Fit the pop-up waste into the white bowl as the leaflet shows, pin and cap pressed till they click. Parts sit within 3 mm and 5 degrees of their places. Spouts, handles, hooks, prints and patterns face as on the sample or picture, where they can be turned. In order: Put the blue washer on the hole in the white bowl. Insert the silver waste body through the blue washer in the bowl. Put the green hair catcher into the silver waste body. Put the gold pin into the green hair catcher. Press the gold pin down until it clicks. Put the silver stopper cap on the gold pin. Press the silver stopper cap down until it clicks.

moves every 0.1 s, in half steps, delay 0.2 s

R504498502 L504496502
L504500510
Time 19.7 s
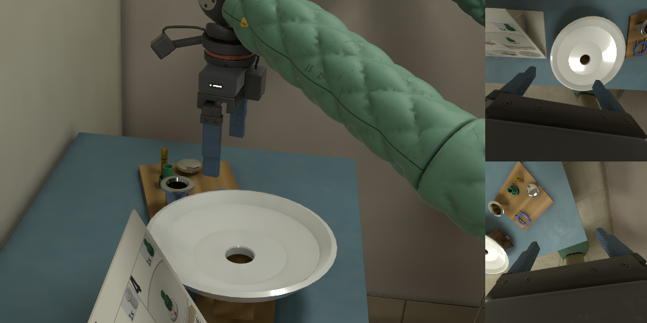C528 R523612617500600500526500597110e600574715 L504611476500600500526500597110e592590391

L503504524e478502511
L502514546500498500500e467498519
L504524568500496500469
L505530586500494500500
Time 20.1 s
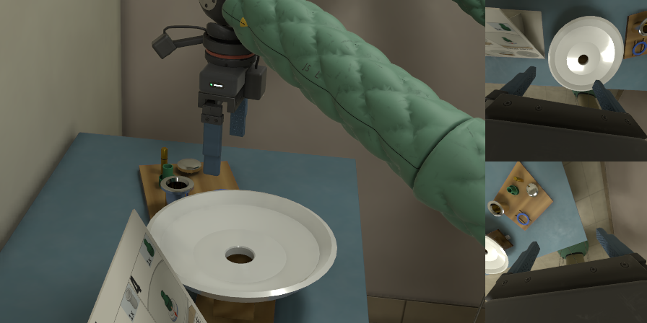C528 R523612617500600500526500597110e600574715 L504613480500600500526500597110e589590393

L505536600500492500500
L505540602500490500500e448456550
R502496500 L506542606500490502500e446454556
L505542604502490502500e444460560
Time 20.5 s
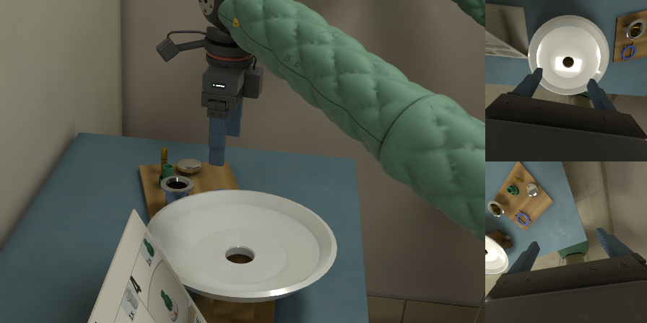C528 R523612617500600500526500597110e600574715 L504621500501600499520500598079e580583401

L505546604502490500500e440464566
L505548604500490500500e436466572
L505546600500490500500e438470574
L505548602502490500500e435474580
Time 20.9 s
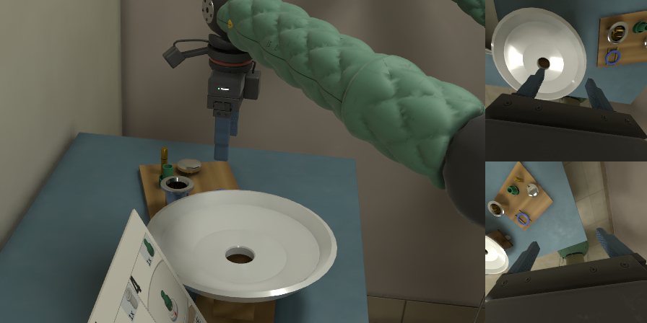C528 R522612617500600500526500597110e600574715 L505631521500600499513501599079e570575413

L505550602502490500500e435480582
L505552600502490502500e435484584
L505556598500490502500e435490588
L505560592500490500500e437496588
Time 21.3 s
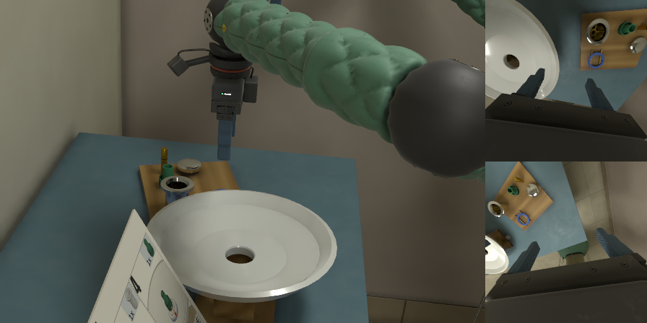C528 R522612617500600500526500597110e600574715 L505642542500600500506500600079e558569428

L505564588502490500500e439504588
L503564576502492500500e445508578
L502562558502494502500
L503550536500496502500
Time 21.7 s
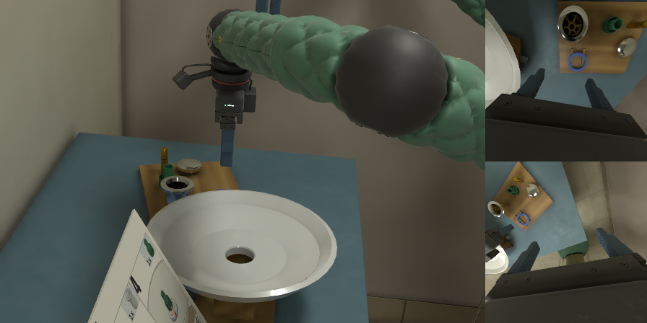C528 R522612617500600500526500597110e600573715 L505656560500600500499500600079e547568445

L503536518
L502518506
L502506500
hold
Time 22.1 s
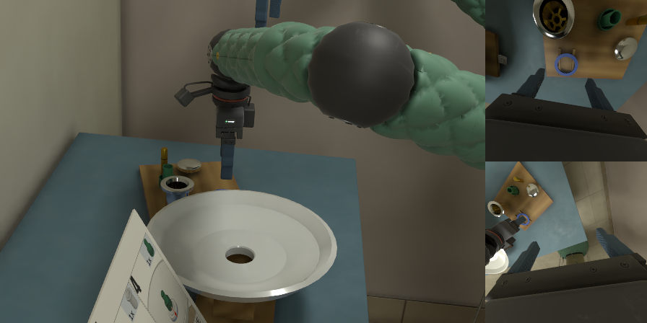C528 R522612617500600500526500597110e600573715 L505665565500600499497501600079e543571450

hold
hold
hold
hold
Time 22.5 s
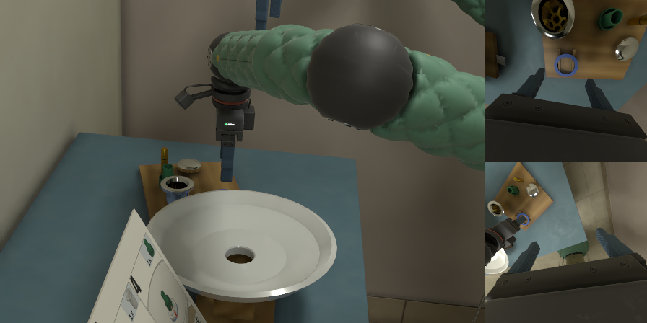C528 R523611617500600500526500597110e600573715 L505665565500600500497500600079e543571450

L504494502
hold
hold
L502496500
